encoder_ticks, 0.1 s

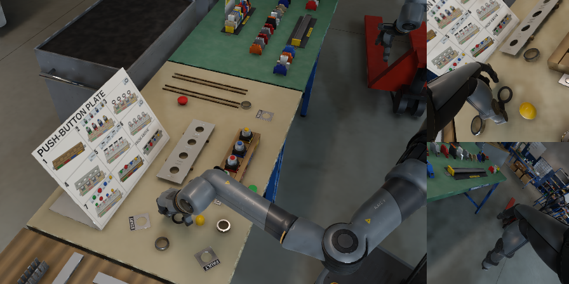R joints 75 120 -72 123 -106 77 -100, 442 -430 152, 0 0 -100, 58 -82 0, 96, tips 17 -13 122, 29 106 123, 6 107 125, -18 107 121. L joints 5 78 -3 85 81 -54 -4, 553 596 23, 0 0 -100, -100 0 0, 30, tips 17 -14 108, 27 -78 109, 6 -44 75, -13 -40 66. Torso joints 619. Base. Camera 20 1018 991, 48 -52 -71, -74 -67 0
2901,3415,1232,3443,845,2923,914,96,17,-13,122,29,106,123,6,107,125,-18,107,121,2102,2937,2012,3013,2966,1437,2003,30,17,-14,108,27,-78,109,6,-44,75,-13,-40,66,619,0,0,2048

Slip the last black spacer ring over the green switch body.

2902,3414,1232,3442,845,2923,914,96,17,-13,122,29,106,124,6,107,125,-18,107,121,2108,2931,2004,3010,2960,1441,2004,30,17,-15,108,26,-77,109,6,-44,74,-13,-40,66,619,0,0,2048
